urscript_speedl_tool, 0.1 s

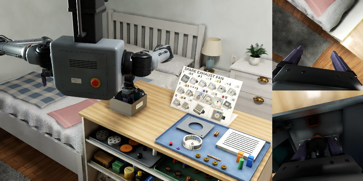R -36 970 1784, 0 100 0, -56 0 -83, 62. L -541 823 1752, 0 100 1, 98 0 -21, 94. Base. Camera 1004, 1 44 90, 100 -2 0

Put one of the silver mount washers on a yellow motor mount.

speedl(in_tool([0.000, 0.001, -0.059, 0.00, 0.00, 0.00]), a=5) # right
rq_move(86) # right
speedl(in_tool([0.000, 0.000, 0.000, 0.00, 0.00, 0.00]), a=5) # left
rq_move(0) # left
set_base([0.000, 0.000, 0.00])
